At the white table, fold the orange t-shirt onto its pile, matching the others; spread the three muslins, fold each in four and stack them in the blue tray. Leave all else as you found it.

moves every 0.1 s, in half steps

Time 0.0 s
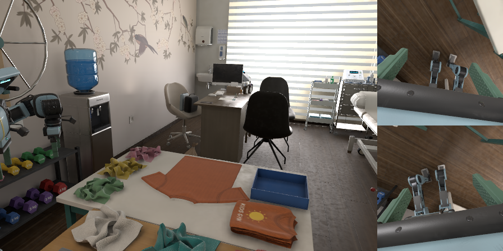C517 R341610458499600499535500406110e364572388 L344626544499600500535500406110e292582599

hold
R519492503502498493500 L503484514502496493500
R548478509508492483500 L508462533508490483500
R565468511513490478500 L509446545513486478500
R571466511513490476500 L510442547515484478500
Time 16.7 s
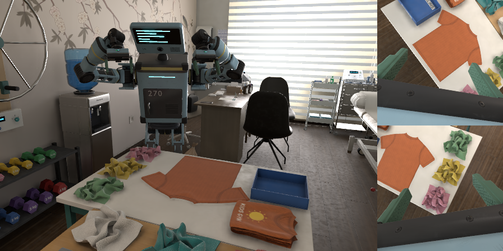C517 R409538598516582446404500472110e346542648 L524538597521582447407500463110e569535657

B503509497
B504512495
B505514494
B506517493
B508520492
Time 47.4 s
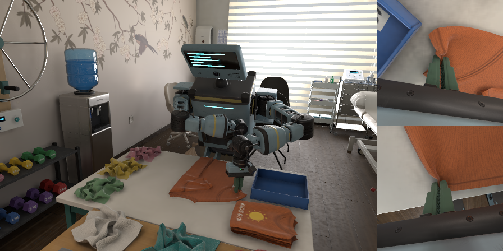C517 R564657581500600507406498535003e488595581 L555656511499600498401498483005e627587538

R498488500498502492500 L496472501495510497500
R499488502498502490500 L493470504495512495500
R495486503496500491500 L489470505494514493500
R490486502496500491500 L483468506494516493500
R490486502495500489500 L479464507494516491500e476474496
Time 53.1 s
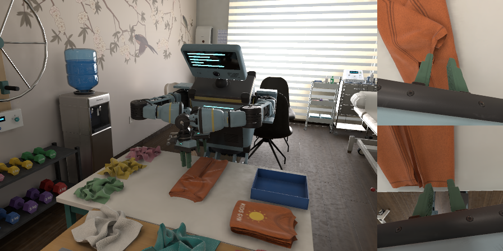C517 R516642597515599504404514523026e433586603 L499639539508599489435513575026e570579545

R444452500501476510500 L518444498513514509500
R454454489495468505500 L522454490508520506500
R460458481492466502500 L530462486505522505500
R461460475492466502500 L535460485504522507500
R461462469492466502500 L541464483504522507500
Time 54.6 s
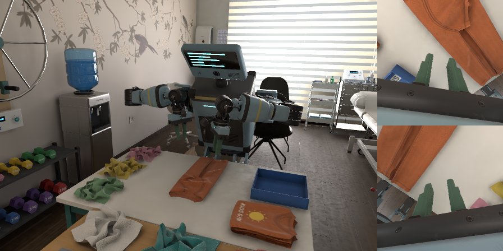C517 R490616570509600497415506448026e423572615 L532616525491600503479495598026e611572536

L505498497
hold
hold
B501500500
B509500500
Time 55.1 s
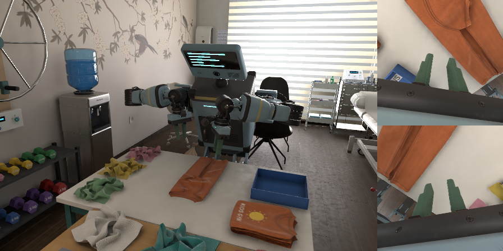C517 R490616569509600496415506448026e423572615 L532615524491600503479495598026e612572536

R500500500 B522500500
R499502494 B530500500
B527500500
B514500500
hold
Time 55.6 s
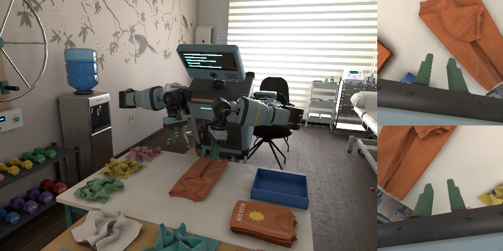C517 R485616557509600497414506449026e419572604 L527616512491600504479495598026e607572525

hold
hold
hold
hold
hold
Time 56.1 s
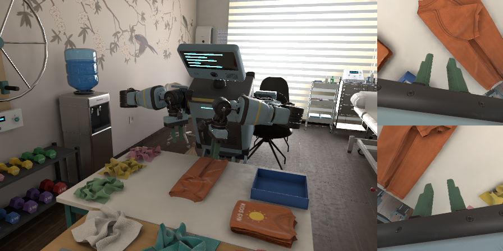C517 R486616559509600496414506449026e419572604 L528616514491600503479495598026e608572526

hold
R500502477500492500518 L494502493500508500518
R500504452500482500500 L488506486500514500500
R501508440500476500500 L485512483500520500500
R500514434500474500500 L485516481500524500500
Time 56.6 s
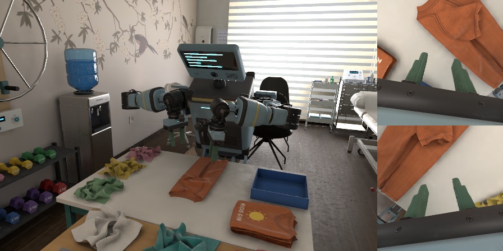C517 R486617549510600498423506437044e422573600 L525617511491600504491495599044e605573526

R500522426498470500500 L482524478500526500500
R498530420498468500500 L481532474500528500500
R498538418498464500500e543514456 L479538472500530500500
R496544419498462500500 L479544472498532500500
R497550422498462500500 L479550472498532500500
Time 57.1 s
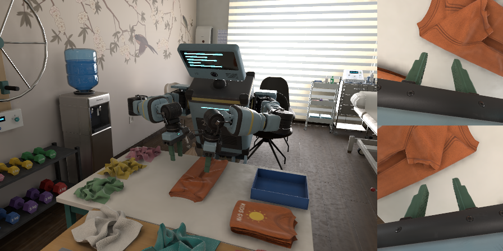C517 R485627527510599501447506415044e433578589 L520627504493600507519495598044e597578526

R496556427498464500500 L478554470500530500500
R495558431498470500500 L477556473502524500500
R495560437500480500500 L479558474501516498500
R495564446502490500500 L482560476501508498500
R495566454504496499500 L484562479504502499500
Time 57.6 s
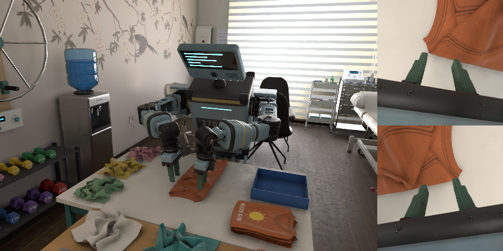C517 R484643510510599505465508406044e448586579 L514643497496599510535492593044e586586527

R497564462 L487560483504500499500e464522511
R499556471502500500500 L490550486502500500500
R498532484 L492528492
L497510497500500500500
hold
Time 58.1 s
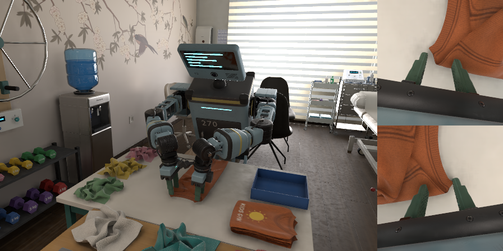C517 R483652505511599506466510406044e457592575 L512652494496599512535490593044e579591530

hold
R498506500500500500504 L500504500500500498504
R496514499500500502500 L500512498
R494518500 L500518498500500498500
R496520501502500501500 L500520498500500498500
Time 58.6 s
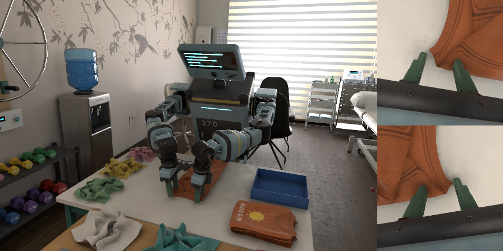C517 R482655505510599507466510406048e458593575 L512655494497599512535490593048e578592530

R496518501503500503500 L500518498500500498500
R496514501 L500516498498500499500
R496510499 L502508500498500499500
L500508500
hold
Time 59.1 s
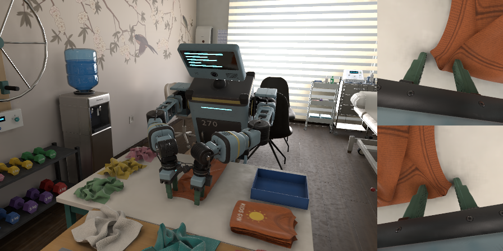C517 R482656505508599507466510406047e459594575 L512657494498599510535491593048e576593531

hold
R500508506500500500490 L503506505502500500485
R501508512500500500490e481498505 L505506511
R501508512502502500491 L505506511
L503506505500500500497
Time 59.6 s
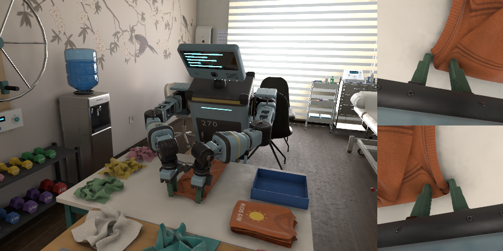C517 R482657507508599507465509407030e456593576 L513657495499599511535490593031e578593530

R499506504502500500500
hold
hold
hold
R501506506502500500490 L501506506502500500490
R502506510502500500490 L504506509502500500490
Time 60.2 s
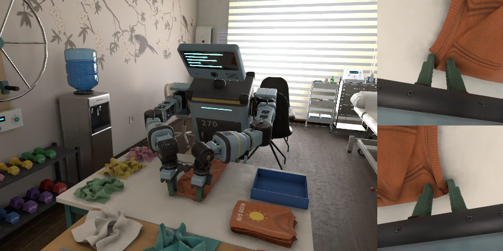C517 R483657508508599508466510407022e456593576 L513657496499599511535490593021e579593530

R502506508500500500490 L504506507500500500497
hold
hold
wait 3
R501508504500500500491 L503508503500500500490
R502508508500500502491 L504508507500500500490
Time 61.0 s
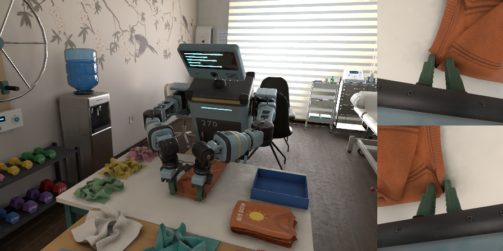C517 R483657509509599507466510407011e454593576 L514657497499599511535490593019e580593530

R500508506500500502495 L504506507500500500491
R499508502500500500495 L502508501500500500495
L500508500500500500495
hold
hold
hold
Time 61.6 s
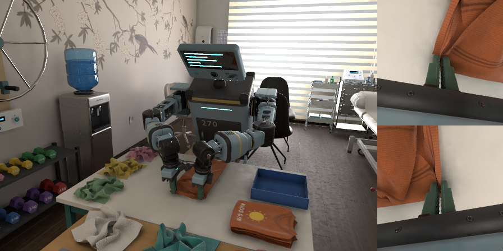C517 R483656509508599507466509406006e454593577 L514656498498599511535491593005e582593529

L502508500501500498490
hold
L500508500500500500500
hold
hold
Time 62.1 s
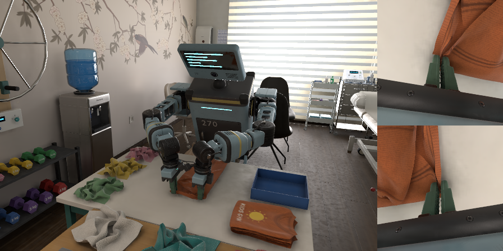C517 R483656509508599507466509406006e454593577 L514656498498599511535490593004e581593529

R499492502 L500492500498500500500
R499476502498500500500 L500476502
R501462504494500501500 L503464503497500503500
R501458506492500502500 L503458505495500503500
R502454510494502501500 L504454509495500503500e529470493
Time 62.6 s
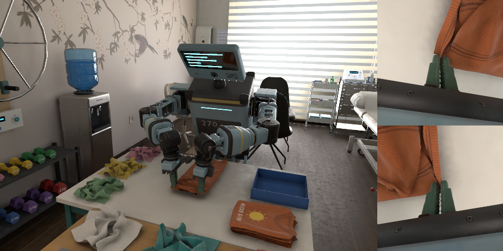C517 R483648510507600503466505406005e449590578 L514648499496600507535494594004e585590528

R505452513494502500500 L505452513495500503500
R506450517492500500500e470470514 L509450518493500504500
R508448523492500502500e471468516 L510450524493500506500
R510448531492500502500e469470518 L511448528493500506500
R513450534492500500500 L512450532495500503500
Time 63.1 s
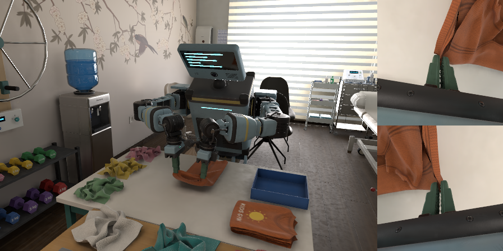C517 R486634517506600495465497406005e441582582 L517634505492600500535503594004e595582526

R513452536492500500500 L513452536495500503500
R514454540492500502500 L516456539493500506500
R515460542492500502500 L517460541493498506500
R515464542494500500500 L517464541495498503500
R514468540494500500500 L514470540495500503500
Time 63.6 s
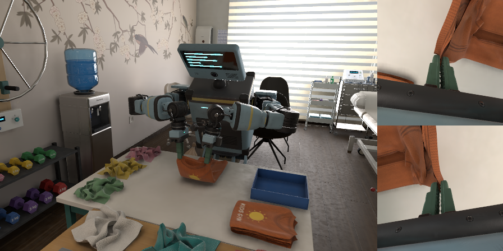C517 R490623527506599487465490407005e434577588 L521623516487599494534510594004e603577525

R513476536494500501500 L515474535e521480501
R512480532496500501500e488486511 L515480533496500501500
R511484528498500500500e490482511 L511484528497500503500
R506492517498500500500e495492505 L506492515
Re497500503 L501498504500500500500
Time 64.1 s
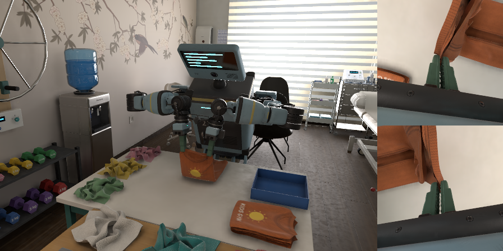C517 R493619535505599484465486407005e431573591 L524619523485599491534513593004e608574526

hold
hold
hold
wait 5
B498500500
B489500500
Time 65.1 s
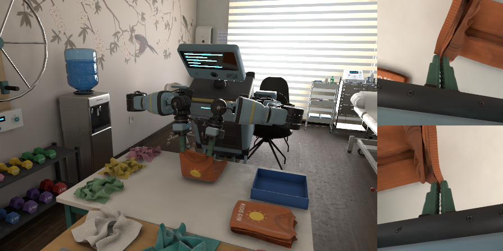C517 R493619535505599484465487407005e431573591 L523619523486599491534513593004e608573526

R500498502 B475500500
B460500500
B449500500
B444500500
B445500500
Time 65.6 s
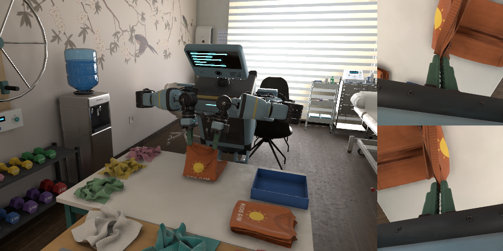C517 R502619558505599484465486407005e439573612 L532619547486599491534513593004e615573546

B451500500
B462500500
B476500500
L499504494
hold
